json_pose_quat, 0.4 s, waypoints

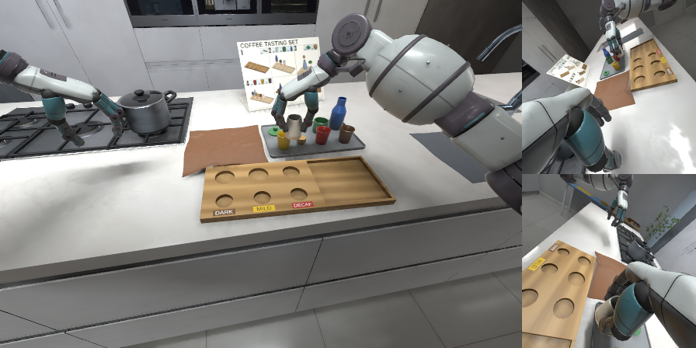R 793 -101 1051, 1 -1 -100, 13 99 -1, 35, tips 22 29 153, 30 83 154, 6 87 154. L 698 424 1079, 0 0 -100, -58 82 0, 64, tips 22 -16 153, 30 -101 154, 6 -100 154. Base. Head 0 42. Camera 232 0 1359, 74 0 -67, 0 -100 0
{"right": {"position": [0.793, -0.101, 1.051], "rotation": [0.005, 0.065, 0.998, -0.004], "gripper": 0.035, "thumb": [0.022, 0.029, 0.153], "index": [0.030, 0.083, 0.154], "middle": [0.006, 0.087, 0.154]}, "left": {"position": [0.698, 0.424, 1.079], "rotation": [0.001, -0.303, 0.953, 0.000], "gripper": 0.064, "thumb": [0.022, -0.016, 0.153], "index": [0.030, -0.101, 0.154], "middle": [0.006, -0.100, 0.154]}, "base": [0.000, 0.000, 0.000], "head": [-0.002, 0.732]}

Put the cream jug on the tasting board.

{"right": {"position": [0.714, -0.090, 1.022], "rotation": [0.000, 0.054, 0.999, 0.000], "gripper": 0.021, "thumb": [0.023, 0.052, 0.147], "index": [0.029, 0.071, 0.150], "middle": [0.007, 0.078, 0.151]}, "left": {"position": [0.697, 0.424, 1.079], "rotation": [0.001, -0.303, 0.953, 0.001], "thumb": [0.022, -0.015, 0.153]}}
